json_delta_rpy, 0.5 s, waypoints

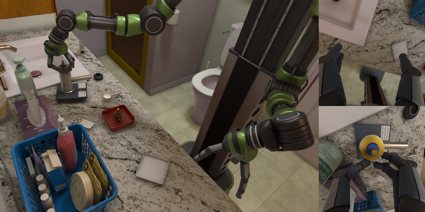R 636 -482 147, -10 4 -99, -96 26 11, 13, tips 0 -11 140, 12 27 146, -12 10 143. L 477 303 215, 34 -1 -94, 24 -97 9, 126, tips 0 75 145, 12 -74 147, -12 -74 147. Base. Camera 885 430 776, -52 -53 -67, -78 61 13

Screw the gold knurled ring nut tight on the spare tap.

{"right": {"position": {"x": -0.8, "y": -5.8, "z": -7.7}, "rotation": {"roll": -0.5, "pitch": 0.1, "yaw": -0.1}, "grip": 0.45, "thumb": {"thumb_x": 0.0, "thumb_y": -27.6, "thumb_z": 4.7}, "index": {"index_x": 0.0, "index_y": 10.9, "index_z": 0.6}, "middle": {"middle_x": 0.0, "middle_y": 28.4, "middle_z": 2.9}}, "left": {"position": {"x": 1.8, "y": -3.4, "z": 0.4}, "rotation": {"roll": 0.1, "pitch": 0.0, "yaw": 0.0}}, "base": {"forward": 0.0, "left": -0.3, "turn_left": -0.1}}
